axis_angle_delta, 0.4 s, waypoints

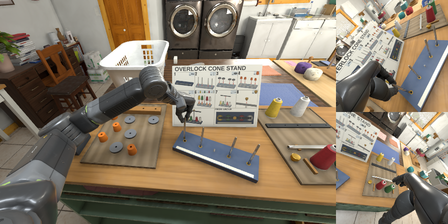R 469 -315 1114, 0 0 -100, 100 0 0, 96, tips 15 -12 123, 21 106 124, 4 106 125, -13 107 122, -28 104 102. L 525 170 956, 5 -3 -100, -87 49 -6, 0, tips 15 -34 125, 17 -51 126, 6 -45 63, -10 -43 56, -22 -42 51. Base. Head 25 35. Camera 118 37 1339, 69 35 -63, 43 -90 -4

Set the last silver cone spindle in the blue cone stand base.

right position: 0.0 0.0 0.0; rotation: 0.89 -0.46 0.05 0.1
left position: -0.1 -0.4 -0.2; rotation: -0.22 -0.13 -0.97 0.3; thumb: 0.3 -1.1 -0.3; index: 0.1 0.5 -0.2; middle: 0.0 0.0 0.0; ring: 0.0 0.0 0.0; little: 0.1 0.1 0.1
